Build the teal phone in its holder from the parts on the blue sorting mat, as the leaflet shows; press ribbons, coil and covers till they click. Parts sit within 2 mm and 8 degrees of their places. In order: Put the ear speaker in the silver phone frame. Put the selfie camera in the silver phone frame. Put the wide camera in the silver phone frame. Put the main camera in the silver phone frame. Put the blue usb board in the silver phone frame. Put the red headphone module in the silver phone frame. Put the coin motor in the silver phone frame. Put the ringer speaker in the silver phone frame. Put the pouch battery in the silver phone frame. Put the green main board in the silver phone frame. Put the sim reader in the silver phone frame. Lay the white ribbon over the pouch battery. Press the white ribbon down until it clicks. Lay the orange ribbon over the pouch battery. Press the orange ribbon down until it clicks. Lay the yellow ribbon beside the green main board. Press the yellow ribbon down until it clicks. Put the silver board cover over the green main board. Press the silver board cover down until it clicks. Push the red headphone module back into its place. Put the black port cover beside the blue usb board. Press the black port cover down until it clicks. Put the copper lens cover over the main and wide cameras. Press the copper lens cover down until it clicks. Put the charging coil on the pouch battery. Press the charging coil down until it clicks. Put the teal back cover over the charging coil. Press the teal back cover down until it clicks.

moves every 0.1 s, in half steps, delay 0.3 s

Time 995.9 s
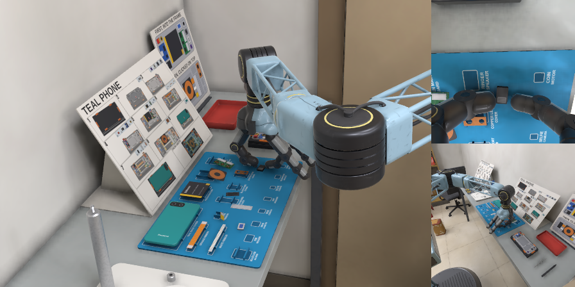C528 R512686570501600498591499459018t500479658i530624657m500520660r470622659e543614459

hold
Rt500502500m500498500
Rt500505500m500495500
Rm500495500
Rt500504500m500495500
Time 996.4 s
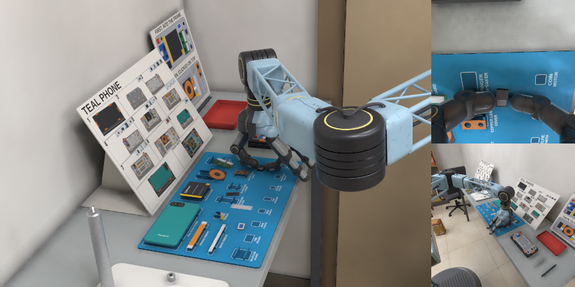C528 R513688570501600499591499459018t500479658i530624657m500520660r470622659e543615459

Rt500504500m500495500
Rt500499499i500499501m500499499r500502498
Ri500498502r500501499
Ri500497503
Rt500501499m500499499r500501499
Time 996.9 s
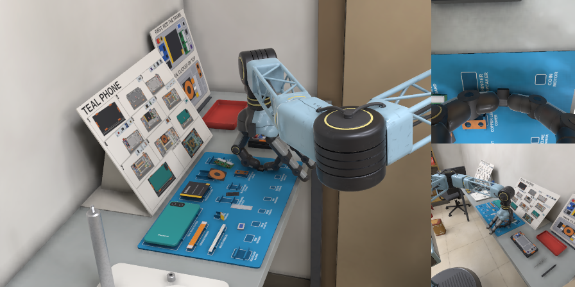C528 R513687570501600499591499459009t500483659i530624657m500515661r470622659e543615459

Rt500501500i500498502
Rm500499500
hold
Ri500501499r500502498
R500498500
R500490500i500501499
